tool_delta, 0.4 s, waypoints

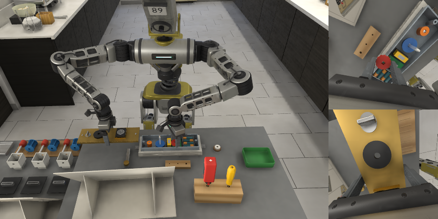R -301 853 871, 0 100 0, 0 0 100, 97. L 25 851 820, 1 100 0, -39 0 92, 38. Base. Camera 948, -2 62 78, 100 3 0

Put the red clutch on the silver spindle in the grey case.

R500500498500500500490 L549579489500501477490 B500500500
